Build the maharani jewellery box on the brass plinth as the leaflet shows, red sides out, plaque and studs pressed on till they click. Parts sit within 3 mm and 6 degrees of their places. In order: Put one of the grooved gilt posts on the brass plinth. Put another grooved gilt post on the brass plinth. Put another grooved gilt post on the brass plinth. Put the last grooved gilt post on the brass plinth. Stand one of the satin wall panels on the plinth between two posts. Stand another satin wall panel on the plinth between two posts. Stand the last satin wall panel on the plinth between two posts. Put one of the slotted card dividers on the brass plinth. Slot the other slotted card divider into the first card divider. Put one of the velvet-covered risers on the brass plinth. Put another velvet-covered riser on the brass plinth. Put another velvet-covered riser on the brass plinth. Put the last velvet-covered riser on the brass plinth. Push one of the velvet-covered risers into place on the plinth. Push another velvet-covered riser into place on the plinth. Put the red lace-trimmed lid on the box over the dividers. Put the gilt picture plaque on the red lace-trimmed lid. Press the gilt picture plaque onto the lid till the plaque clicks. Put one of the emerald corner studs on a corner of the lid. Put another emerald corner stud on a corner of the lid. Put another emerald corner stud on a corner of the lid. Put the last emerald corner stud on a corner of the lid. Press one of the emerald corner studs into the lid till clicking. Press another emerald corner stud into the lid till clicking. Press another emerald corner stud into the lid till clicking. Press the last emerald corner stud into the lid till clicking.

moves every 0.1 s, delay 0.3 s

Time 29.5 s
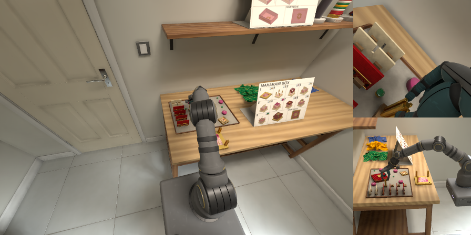C548 R528651418500600500481500598009t513524604i513554606m506537562e524574321

R501495500t500501500i501497499
R500487500t500505499i501494498m500500499
R501475496500498500500t500508497i501491496m500500497
R503464489500494500500t501509497i501492497
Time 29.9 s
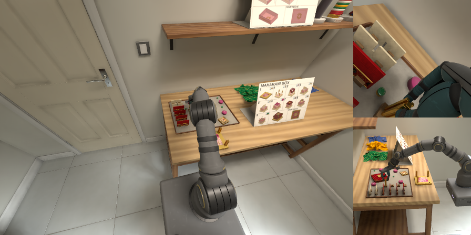C548 R528652418500600500481500598005t513526605i513549606m506537562e524574321

R507459477500488500500t501510497i501491497m500500497e509472478
R512458463500480500500t501509498m500500497e516466471
R516466451500473500500e522466466
R518478441499468500500m500500497e524470466
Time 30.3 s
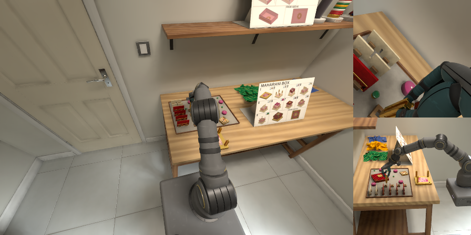C548 R529641414501600500475500597003t513526604i513548605m506537559e525568316

R519489436499465500500e522477468
R520495434499464501500
R520498434499463501500m500500498
R520500434499463501500
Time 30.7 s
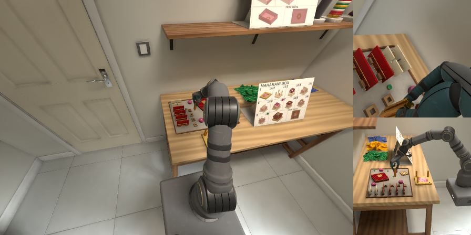C548 R535632394501600501441500581003t513526604i513548606m506537556e533556304

R520501434499463500500
R520501434499464500500m500501498
R520503434499464500500
R520508435498464500500
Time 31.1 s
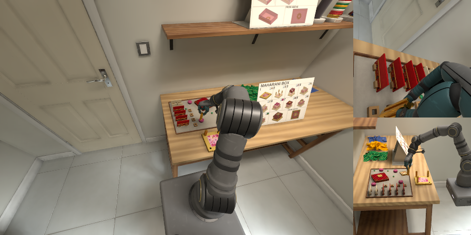C548 R542631370500600501411500546003t513526604i513548606m506537554e538552295

R518517440498467500500
R516529449498471500500
R512534461499478500500
R508531474499485500500
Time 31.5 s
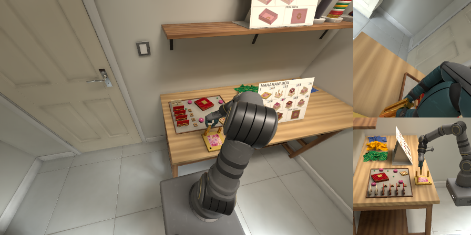C548 R548633349500600501400500509004t513526604i513548606m506538553e539550290

R504521485499491500500
hold
R501503498
hold
